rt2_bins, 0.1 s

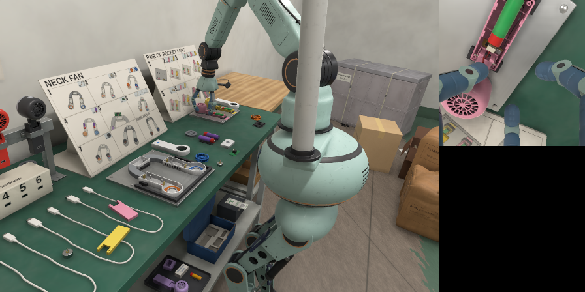R 443 -214 848, 1 0 -100, -7 100 0, 56, tips 0 -36 146, 31 18 146, -31 18 146. Base. Camera -227 934 1315, 41 -80 -44, -87 -49 8

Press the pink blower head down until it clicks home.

0 128 128 127 128 128 128 155 128 128 128 128 128 128 128 128 128 128 128 128
